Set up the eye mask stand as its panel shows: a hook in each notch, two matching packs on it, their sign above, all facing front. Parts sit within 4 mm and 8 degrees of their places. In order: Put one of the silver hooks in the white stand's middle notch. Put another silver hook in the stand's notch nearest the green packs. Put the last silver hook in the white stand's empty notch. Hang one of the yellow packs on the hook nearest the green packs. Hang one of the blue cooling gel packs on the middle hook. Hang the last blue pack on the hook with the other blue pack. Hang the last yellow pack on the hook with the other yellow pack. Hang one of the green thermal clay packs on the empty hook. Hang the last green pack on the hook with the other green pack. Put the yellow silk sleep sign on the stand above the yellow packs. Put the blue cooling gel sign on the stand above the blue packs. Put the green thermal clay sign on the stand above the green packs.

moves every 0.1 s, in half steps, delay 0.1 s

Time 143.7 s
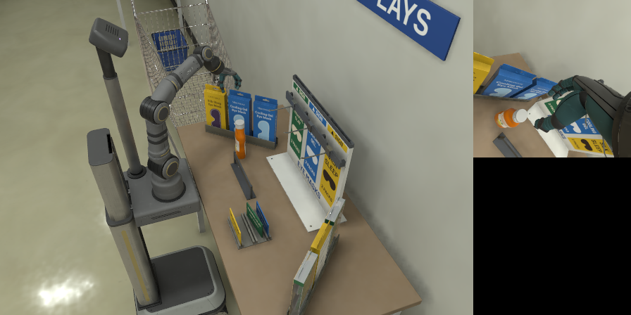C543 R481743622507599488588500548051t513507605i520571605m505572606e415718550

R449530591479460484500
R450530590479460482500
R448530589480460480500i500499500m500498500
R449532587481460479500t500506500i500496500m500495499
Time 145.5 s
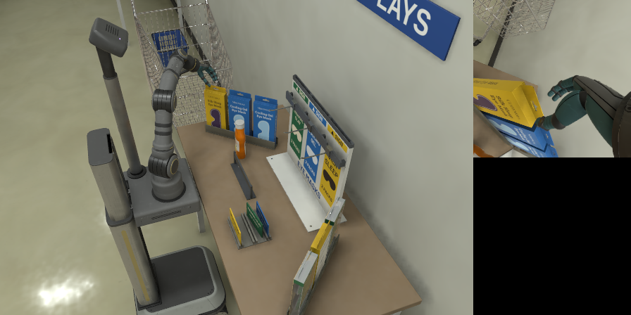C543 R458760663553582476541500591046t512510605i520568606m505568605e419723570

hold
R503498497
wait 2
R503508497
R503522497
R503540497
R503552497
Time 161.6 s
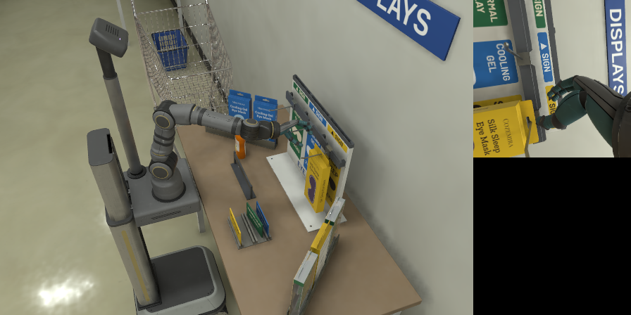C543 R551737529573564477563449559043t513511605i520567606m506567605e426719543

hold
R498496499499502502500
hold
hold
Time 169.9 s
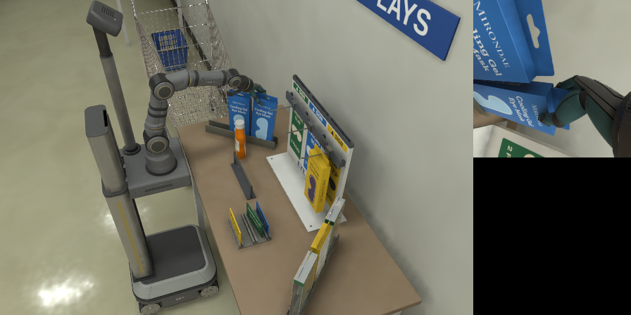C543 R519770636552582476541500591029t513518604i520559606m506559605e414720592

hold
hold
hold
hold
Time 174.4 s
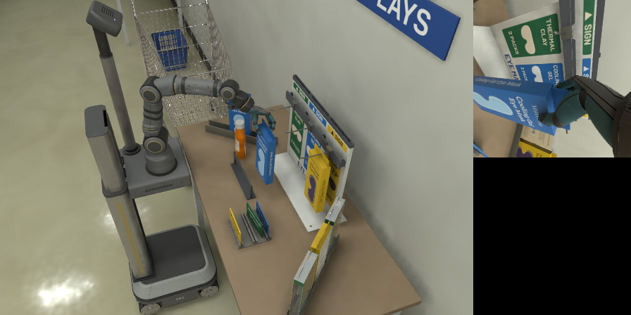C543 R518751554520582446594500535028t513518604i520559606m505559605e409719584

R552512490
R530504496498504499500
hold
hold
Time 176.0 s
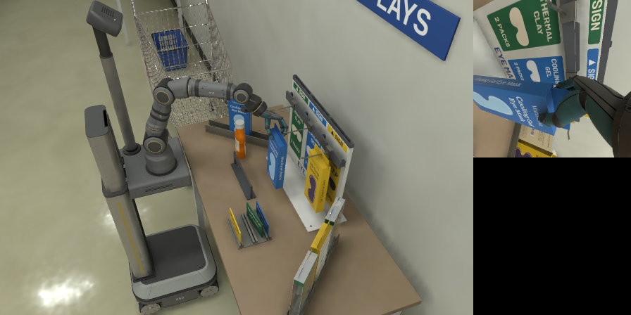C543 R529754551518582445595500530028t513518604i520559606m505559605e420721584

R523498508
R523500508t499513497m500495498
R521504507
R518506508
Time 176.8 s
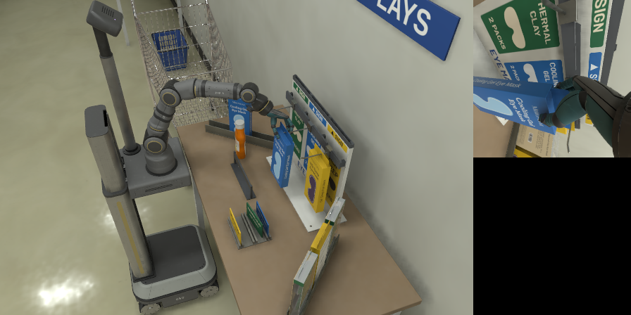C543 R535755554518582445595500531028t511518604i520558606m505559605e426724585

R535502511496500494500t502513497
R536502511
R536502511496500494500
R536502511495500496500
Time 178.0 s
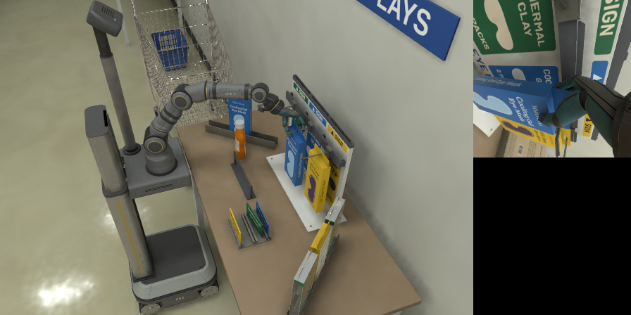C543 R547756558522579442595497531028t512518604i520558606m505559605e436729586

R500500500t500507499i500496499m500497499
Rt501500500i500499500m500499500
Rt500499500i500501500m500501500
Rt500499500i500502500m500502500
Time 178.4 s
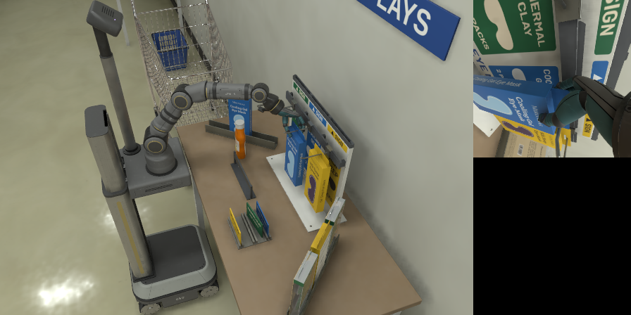C543 R547756558522579442595497531029t512517605i520559606m505559605e436729586

R498498499502496496500t499499500i500503500m500503500
R496498498504492491500t500498500i500503500m500503500
R494494498508484482500t500495500i500507500m500505500
R492492499511478474500t500496500i500505500
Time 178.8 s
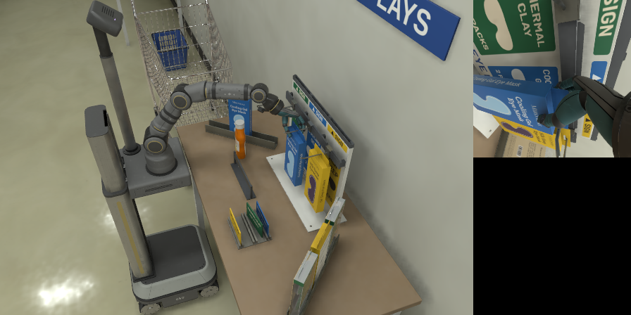C543 R547756558524579443594495533034t512515605i520562606m505562605e435728586

R491488500515474470500t500498500
R489488500516472468500
R489488500516470468500
R491488496516470468500
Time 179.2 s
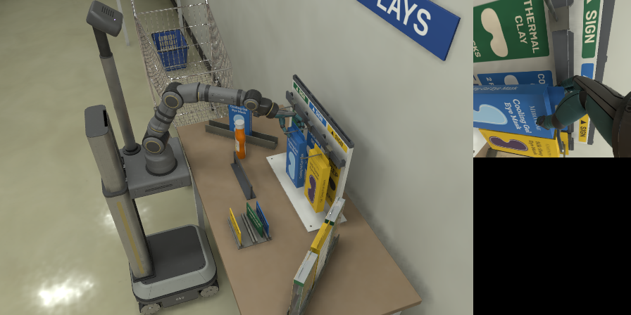C543 R546754558543577453587478544042t512512605i520566606m505566605e427724581

R490490493515470465500
R491490492515472465500
R491492490514472463500
R494490489512472462500
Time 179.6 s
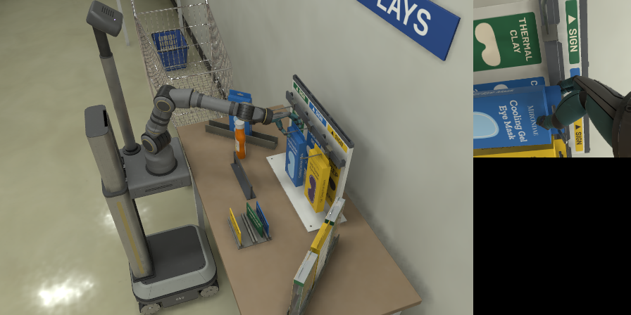C543 R545753558563571469573459555042t512512605i520567606m505566605e421723573

R498490488511474464500
R504492491511478465500
R512494497509484475500
R519496502505490483500
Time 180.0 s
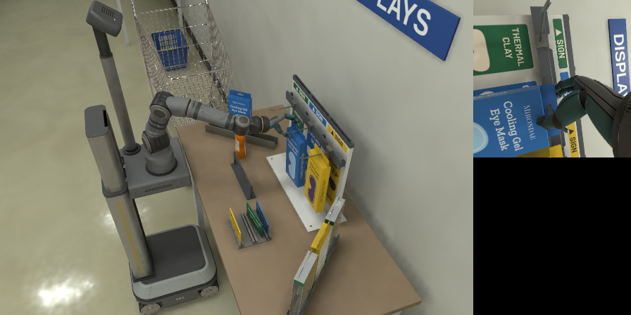C543 R545752557579559484555442561042t512512605i520567606m505566605e419725565

R525498507502494490500
R526500509501494492500
R525500509502496494500
R519500506502496494500
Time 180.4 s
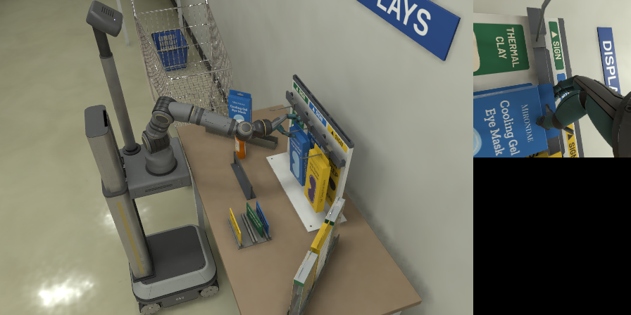C543 R548751558585552489547437562042t512512605i520567606m505566605e422727561

hold
R507500503
hold
Rt501501500
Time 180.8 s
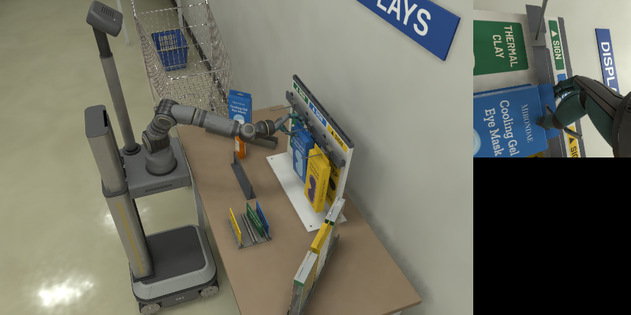C543 R550751559586550491544435562042t512512605i520567606m505566605e424729559

hold
hold
hold
Rt500501499
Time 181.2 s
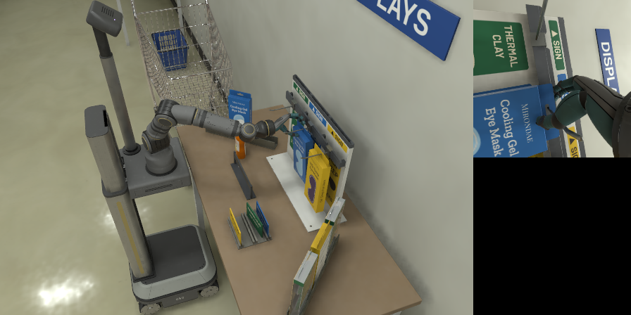C543 R551751559586550491544435562042t513512605i520567606m505566605e424729559

R500498500
R498492506
R493482510t500501500
R485466520499502502500
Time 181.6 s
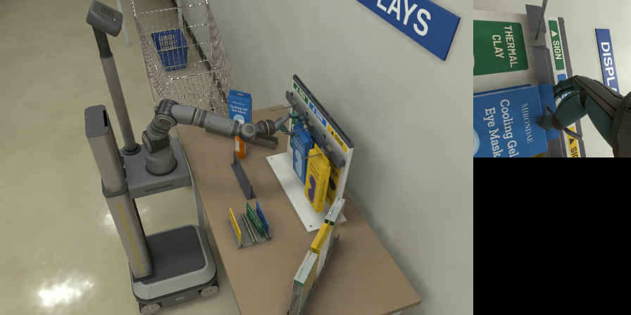C543 R550751559586550491544435562042t513512604i520567606m505566605e424729559

R475452526498504506500
R460444531495510515500
R449442528491516526500t500498501i500501500m500502500
R442448534491518535500i500502499
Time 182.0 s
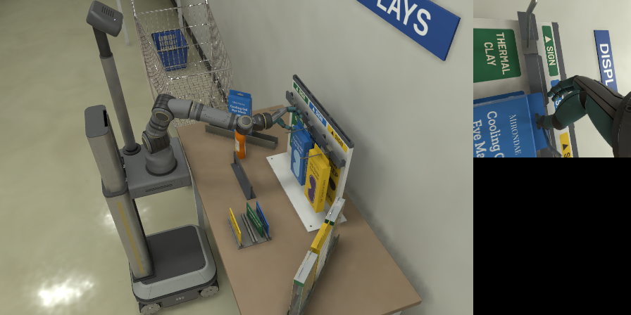C543 R547744562584552489547437562041t513513604i520567606m505566605e420725565

R439454539491518542500m500502500
R442464553495510546500t500499500i500501500
R445476561500502550500
R449490572504496552500
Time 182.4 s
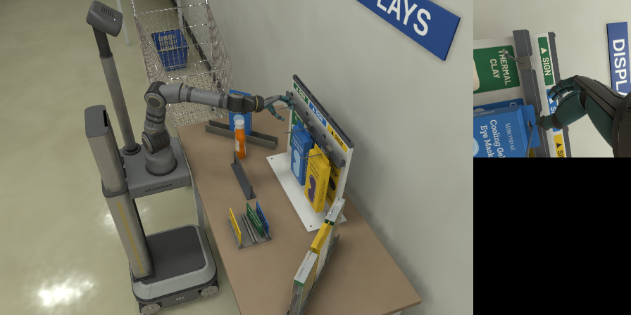C543 R537737569570568480564452560045t513511605i520568605m506568605e412720578

R451498577505492550500
R448502589503488549500
R441504601501484544500
R435506614496480535500
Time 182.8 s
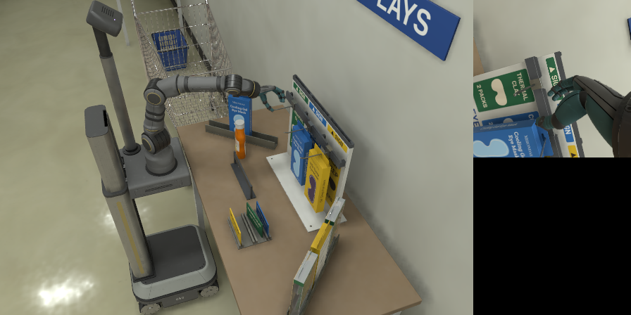C543 R528736581550585483572470562045t513510605i520568606m506568605e411719581

R430508620492478523500
R429514624490478513500
R427524623488476508500
R429534624487476505500
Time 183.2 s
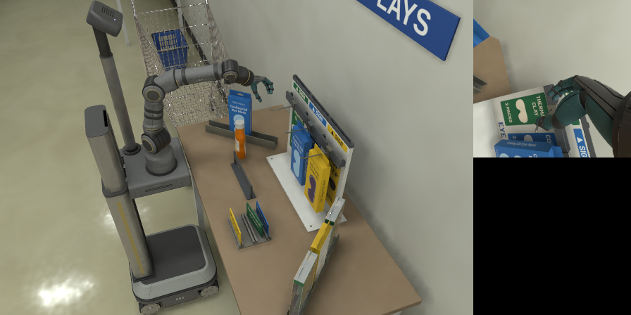C543 R517738600538591485568483571045t513510605i520568606m506568605e408718586

R430542620488476503500
R431546618488476503500e448504539
R432550617488476502500
R432554617488476502500
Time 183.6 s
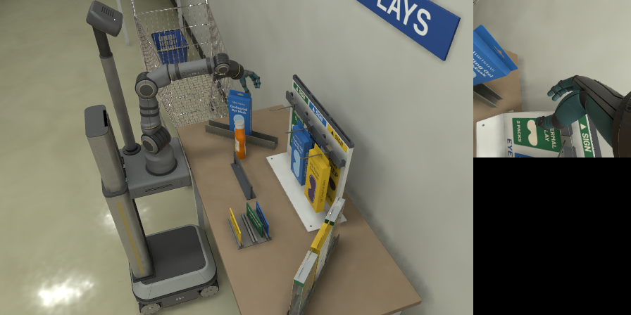C543 R505744620538591484559490580045t513510605i520568606m506568605e399718593

R433556615488476502500
R437556606488478502500
R444554594489480500500
R457544573492484499500
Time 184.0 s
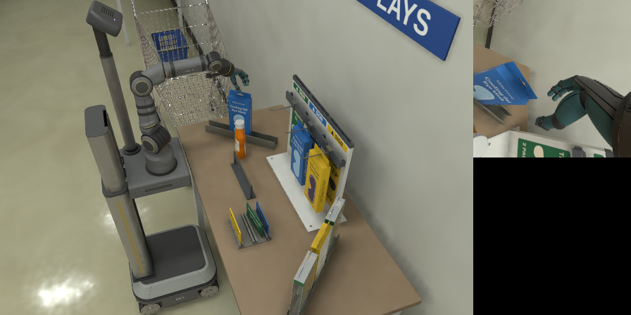C543 R494753639540590482548496588045t513510605i520568606m506568605e392719597

R471532551494488499500
R484518528
hold
R498504504
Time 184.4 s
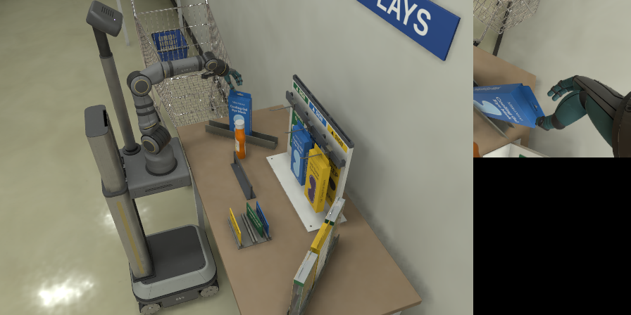C543 R488759649542589481541500591045t513510605i520568606m506568605e391720598

hold
hold
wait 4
R503500497
hold
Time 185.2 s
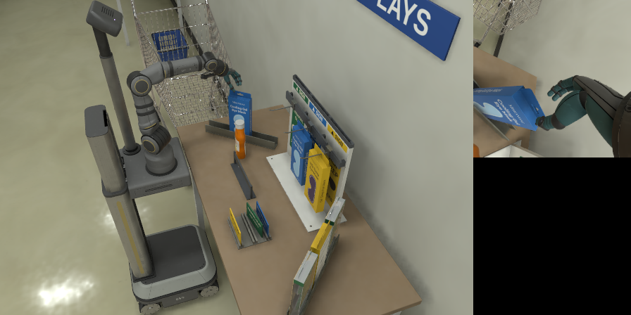C543 R488759650542589482541500591045t513510605i520568606m506568605e391720598

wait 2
R503510499
R505522498
R507540499e500500504
R507552499
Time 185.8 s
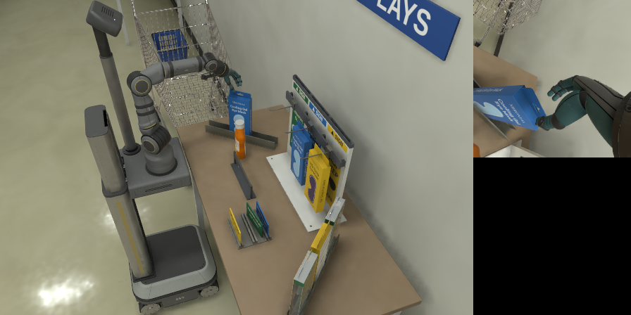C543 R488761650542589481541500591045t513510605i520568606m506568605e391719598

R505560498
R503560499
R501550498
R500540500t500503500i500497500m500497500
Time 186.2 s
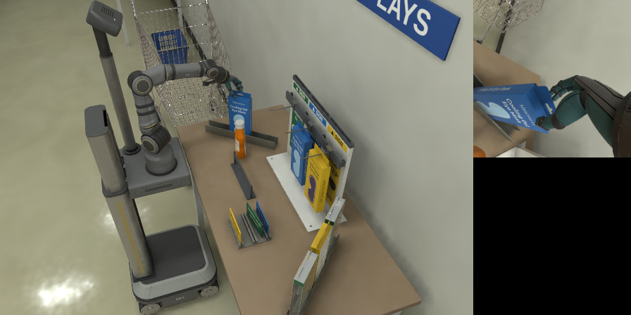C543 R489769649542589482541500591045t513510605i520568606m506568605e392719598

R500524500t500505500i500495500m500495500
R503514499m500495500
Rt500505500i500494500m500495500
Rt500505500i500494500m500495500
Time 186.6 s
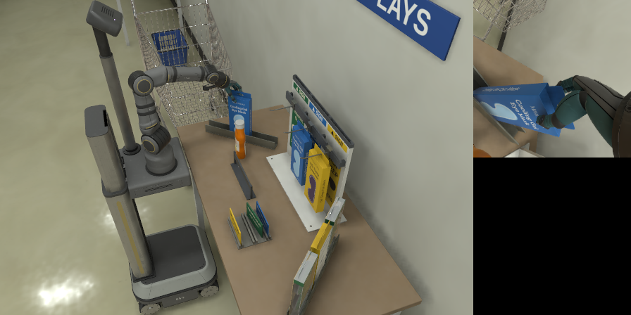C543 R489775650542589482541500591038t513514605i520564606m506564605e393719597

Ri500494500m500495500
Rt500505500i500494500m500495500
Rt500501500i500498500m500499500
Rt500506499i499497499m500498499
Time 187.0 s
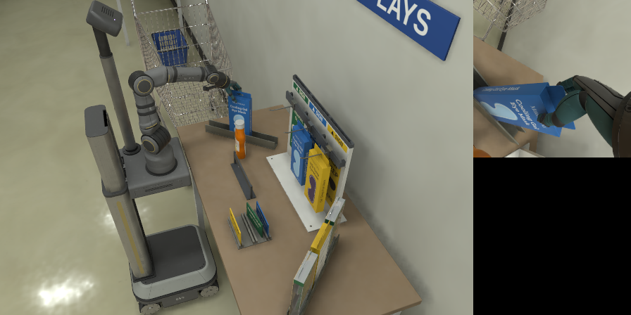C543 R489775650542589482541500591030t513516605i520559606m506560605e393719597

Rt501511497i499495498m500497498
Rt501514497i499494498m500495498
hold
Rt501513497i499492498m499494498
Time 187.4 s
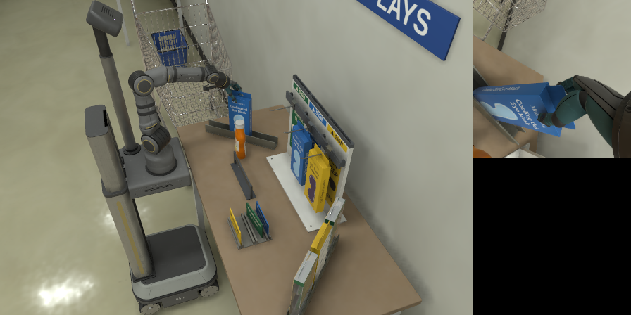C543 R489775650542589482541500591029t513518604i520559605m506559605e393719597

hold
hold
R501488498
R501474498
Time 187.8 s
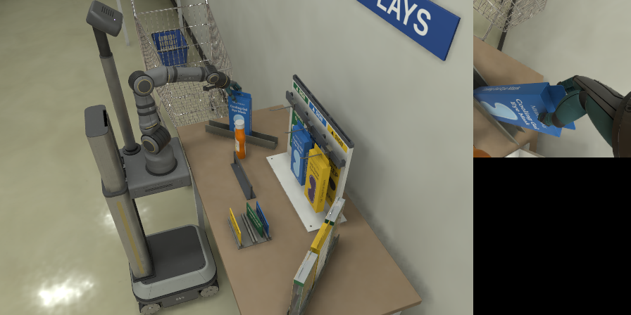C543 R489775650542589482541500591028t513518604i520559605m505559605e393719597

R501452498
R501432498
R501418498
R501410498
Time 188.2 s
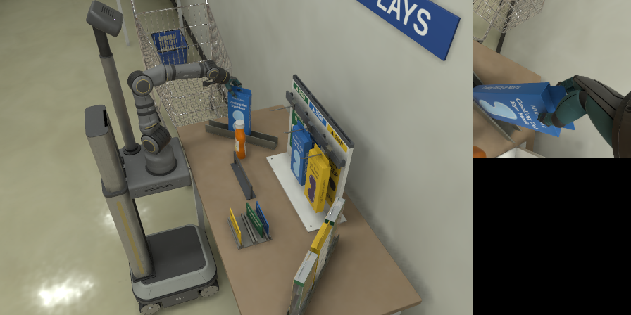C543 R489767650542589482540500591028t513518604i520559605m505559605e392719598

R501408498
R503408499
R503408499e512500503
R503408499
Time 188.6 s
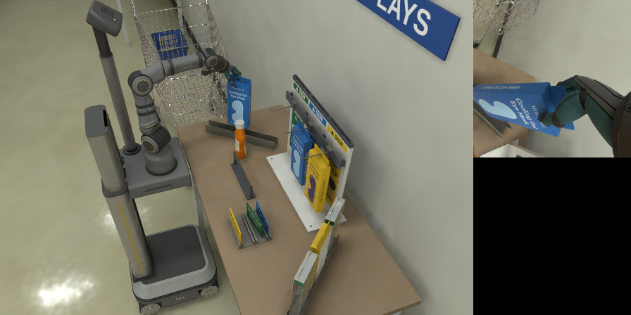C543 R489753650542589482541500591028t513518604i520559605m505559605e392719598

R501408498
R501410498t500513498m500495499
R502410496
R503410499
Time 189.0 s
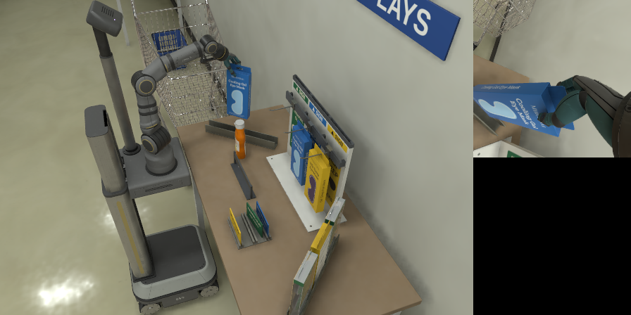C543 R489738650542589481540500591028t513518605i520559605m505559605e396719597

R501410498
R502408494
R506412476503506499500
R512424453502512501500
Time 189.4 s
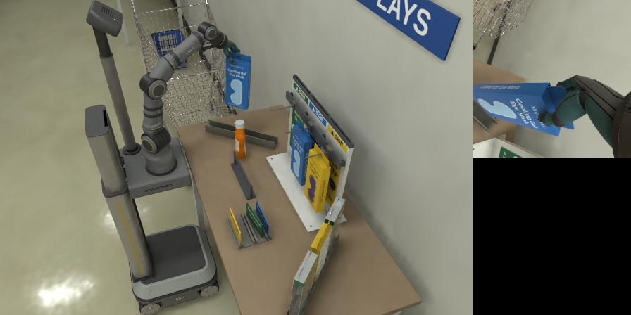C543 R488723650542589481540500592028t513518605i520559605m505559605e406718591

R513450419500520500500
R515474389500526500500
R518490368498532499500
R519498360500534500500
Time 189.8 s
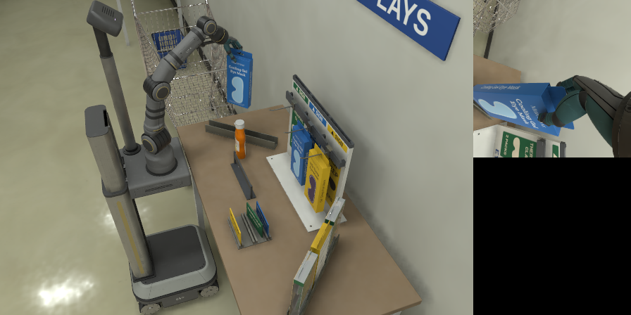C543 R490715636539589478550500587028t513518605i520559605m505559605e410719588

R520500358500534500500
R521500356500534500500
R519500356500534500500
R521506356500534500500
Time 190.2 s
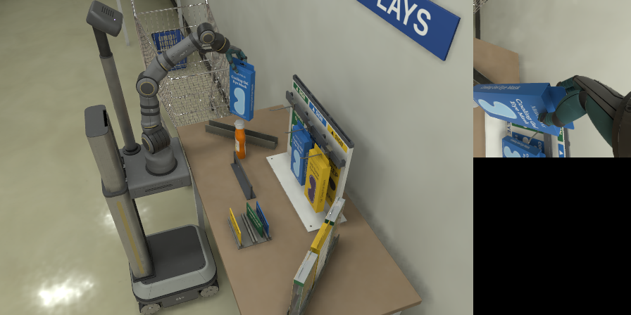C543 R493715613535589471565499576028t513518605i520559605m505559605e400719595

R524518360500534500500
R527532363498532499500
R530548371498530499500
R534562377498530499500
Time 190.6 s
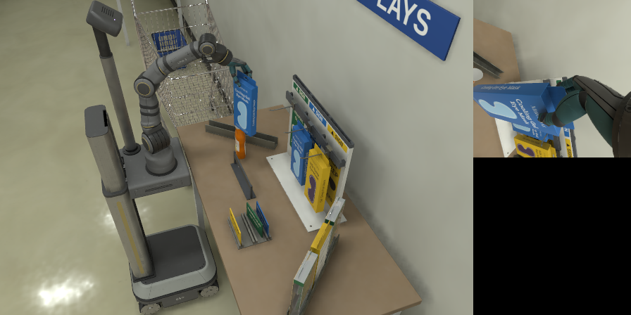C543 R497719591529589465578499563028t513518605i520559605m505559605e400718594

R536580387500528500500
R538592397499524502500
R541596406500522500500
R544596412500520500500
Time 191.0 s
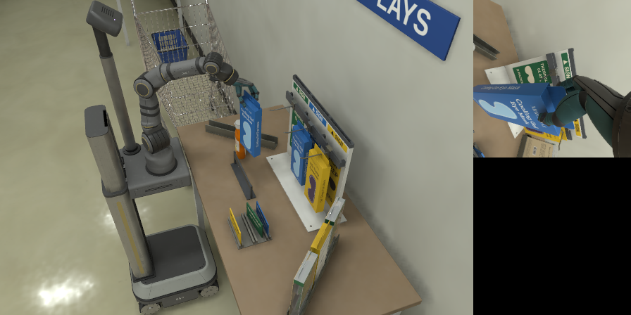C543 R502732572523589461587500550028t513518605i520559605m505559605e400718593

R555588419498520499500
R564580428498518499500
R574566440500518500500
R581554450500516500500
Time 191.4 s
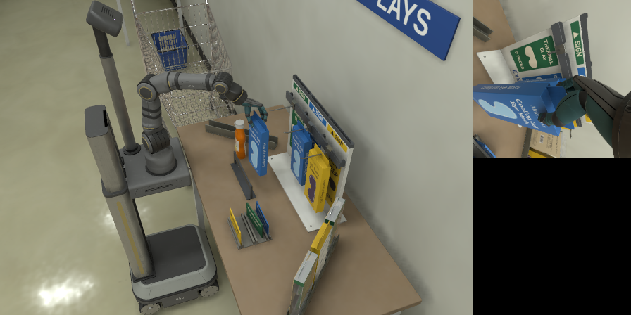C543 R511746559518589459592500540028t513518605i520559605m505559605e404718587

R585540460500514500500
R585530469498512499500
R572520481
R553512488499506497500
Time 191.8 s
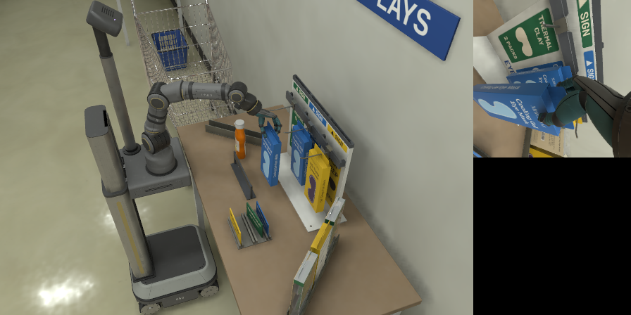C543 R524753552515589458594500533028t513518605i520559605m505559605e415721576

R531504494
hold
R505498498500500500500
hold
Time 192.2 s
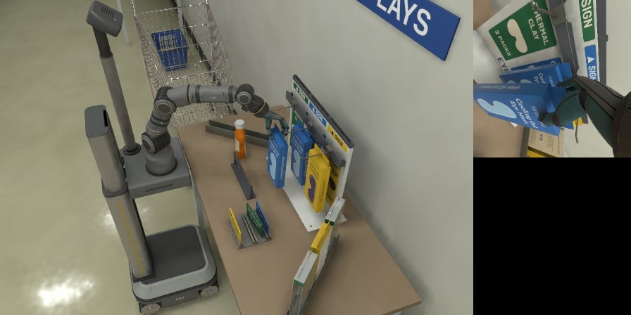C543 R529754551515589457595499531028t513518605i520559605m505559605e421723572

hold
hold
hold
hold
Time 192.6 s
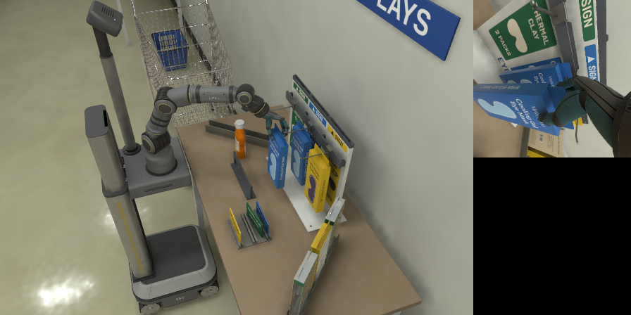C543 R529754551514589457595500531028t513518605i520559605m505559605e422724572

hold
R499500502
R498500504
hold
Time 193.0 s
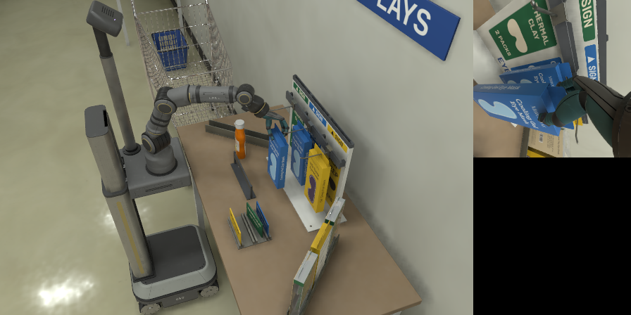C543 R529754551514589457595500531028t513518605i520559605m505559605e422724572

hold
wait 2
R506498502500502500500
R512496503
R517496505
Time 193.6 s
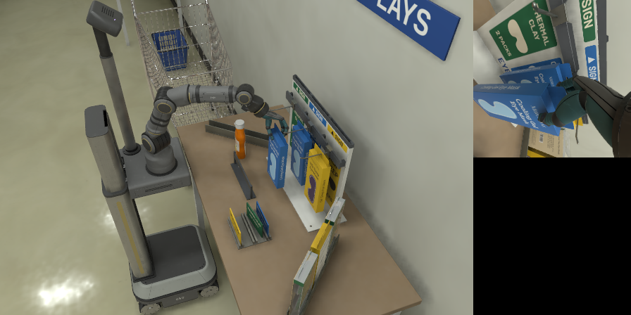C543 R529754552514589457595500531028t513518605i520559605m505559605e422723572

R521496507500502500500
R521498507498502499500
R521502507
R521504507496500498500t501513497i499493499m500494498
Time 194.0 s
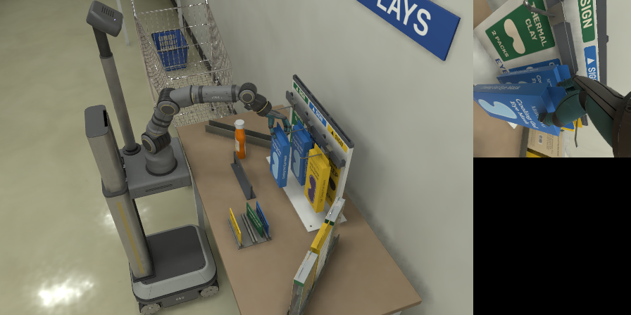C543 R532754553514589457595500530028t513518605i520559605m505559605e425725572

R521506507497500497500e514508493
R519508506495500496500
R517508505
R515508505496500498500
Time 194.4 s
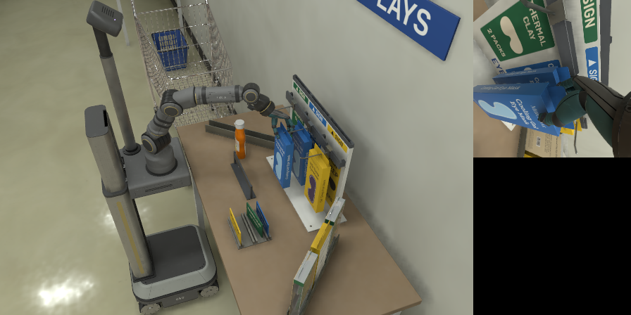C543 R535754553515588455596499530028t513518605i520559606m505559605e427726571

R513504506
R507502503498500499500
hold
hold
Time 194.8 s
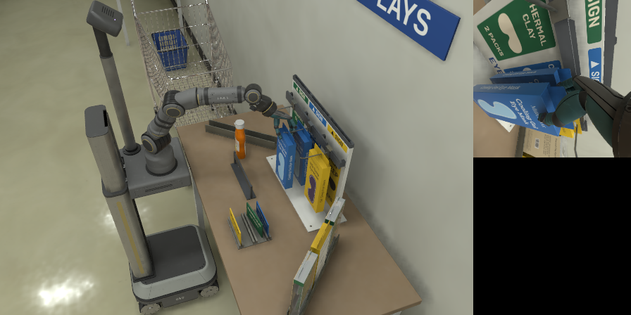C543 R537756554515587454596499530028t513518605i520559606m505559605e429727571

hold
R502500501t500507499i500496499m500497499
R502502501t500500501i500499500m500499500
Rt500499500i500501500m500501500
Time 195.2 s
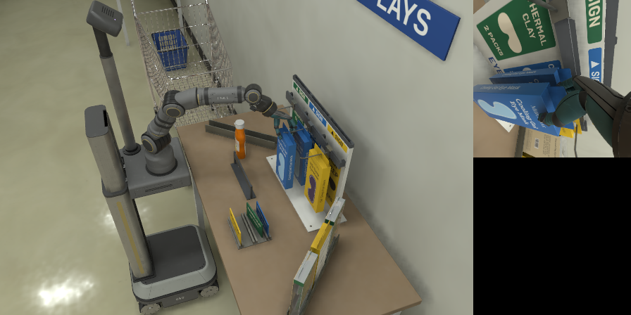C543 R537756554516587454596499530029t513518605i520559606m505559605e429727571

Rt500499500i500502500m500502500
R498498499500496496500t500499499i500503500m500503500
R496496500500492489500t500498500i500503500m500503500
R493494501501486478500t500495500i500506500m500505500
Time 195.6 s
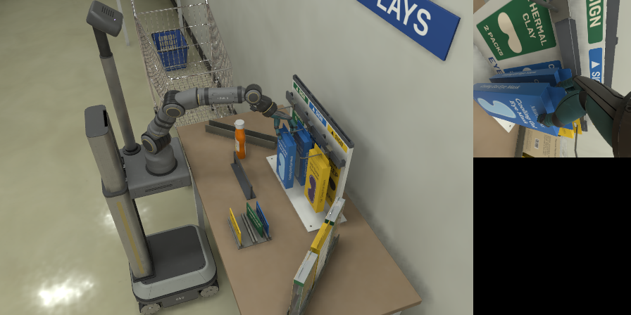C543 R537756554516587454595498530033t513515605i520561606m505561605e429727571

R490490502502480470500t500496500
R490490502503476464500m500503500
R489490500501474461500t500500499
R491492500504474460500
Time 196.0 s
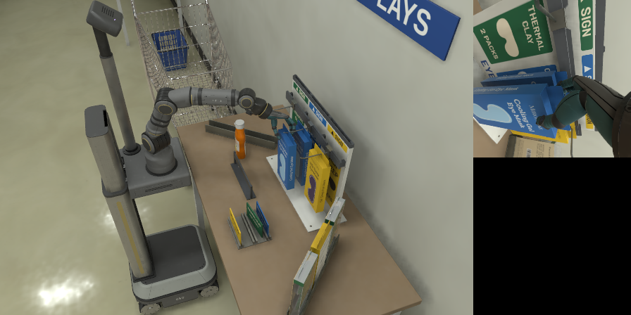C543 R536755555533584457591485539042t512512605i520566606m505566605e421723571

R493494497504474460500
R492494494506474461500
R491492492508474462500
R490488489509474460500
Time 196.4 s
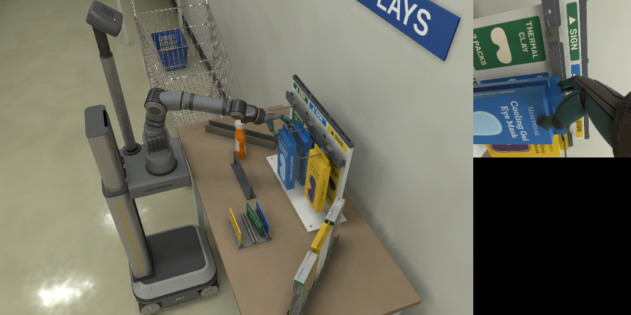C543 R536754555556575465579465551042t513512604i520567606m505566605e413722566

R490486489511472459500
R491488490511472459500
R495490491512474462500
R502494494511478470500
